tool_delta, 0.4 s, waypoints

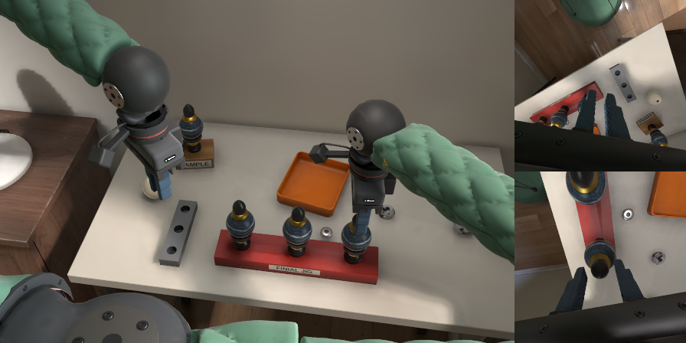R 167 756 624, 0 100 0, 9 0 100, 39. L -168 631 587, 0 100 0, -62 0 79, 14. Base. Camera 913, -2 71 70, 100 2 0

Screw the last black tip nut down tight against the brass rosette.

R470485427500500500500
